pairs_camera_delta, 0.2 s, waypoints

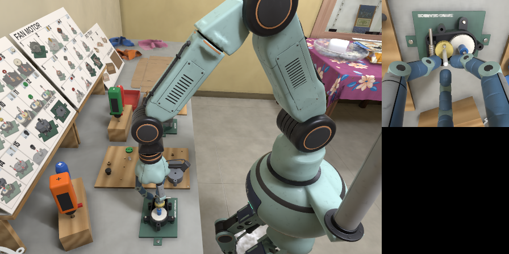R -105 202 698, -1 83 56, -46 49 -74, 14, tips 0 -15 146, 14 8 146, -12 7 146. Base. Camera 671, 8 -80 -60

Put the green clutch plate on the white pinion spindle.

position x=+1 y=-6 z=-5 rotation rx=+0.0 ry=+0.1 rz=-0.1 grip=+4 thumb thumb_x=+0 thumb_y=-2 thumb_z=-2 index index_x=+4 index_y=+3 index_z=-5 middle middle_x=-5 middle_y=+3 middle_z=-5 | base forward=+1 left=+0 turn_left=+0.0
